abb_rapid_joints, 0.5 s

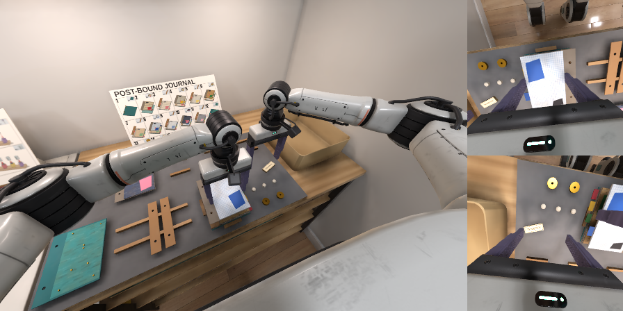R joints 77 52 -81 98 -98 89 -139, 479 -275 76, 0 0 -100, -7 100 0, 113. L joints 75 -5 -83 82 -106 96 -92, 395 -100 72, 0 0 -100, -6 100 0, 102. Torso joints 358. Base. Camera 145 -28 527, 64 -24 -73, -35 -94 0
T_ROB_R: MoveAbsJ [77.2,52.1,-81.4,97.5,-97.9,89.2,-138.9], vmax, fine, tool0;
T_ROB_R: g_MoveTo 113.0;
T_ROB_L: MoveAbsJ [75.0,-4.7,-82.9,81.6,-106.0,95.9,-92.2], vmax, fine, tool0;
T_ROB_L: g_MoveTo 102.0;
Set_torso [358.2];
Set_base [0.0,0.0,0.0];

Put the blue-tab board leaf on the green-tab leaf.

T_ROB_L: MoveAbsJ [73.5,-4.5,-84.5,80.9,-107.3,93.9,-92.6], vmax, fine, tool0;
T_ROB_L: g_MoveTo 91.1;
Set_base [-0.1,0.0,0.0];
